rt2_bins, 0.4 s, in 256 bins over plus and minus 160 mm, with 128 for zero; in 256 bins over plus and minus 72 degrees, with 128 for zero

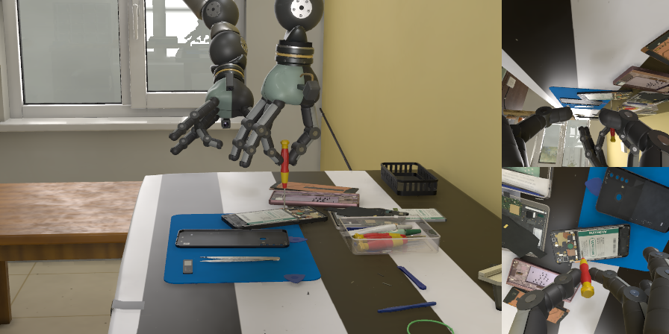R 430 96 806, -8 -1 -100, -95 -32 7, 5, tips 0 -13 144, 23 78 145, 0 11 146, -23 78 145. L 347 263 786, 0 -71 -70, 100 0 0, 29, tips 0 25 129, 23 -102 129, 0 -22 131, -23 -103 129. Base. Camera 307 -1061 1051, 6 97 -22, 100 -6 0

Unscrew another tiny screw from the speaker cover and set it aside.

0 129 126 126 128 128 128 255 128 128 128 128 128 128 128 128 128 128 128 128 128 128 128 128 128 128 196 128 128 128 128 128 128 128 128 128 128 128 128 128 128 128
